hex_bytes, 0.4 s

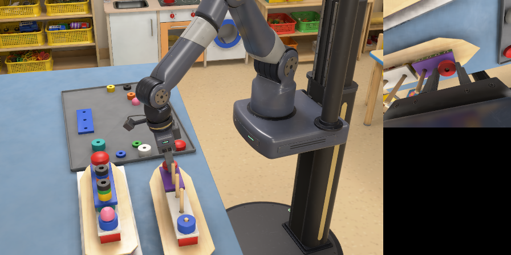R -60 758 1086, 17 99 4, -20 -1 98, 40. Base. Camera 865, 0 51 86, 100 0 0

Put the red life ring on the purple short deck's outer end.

8197FD890800800800BB3800800800
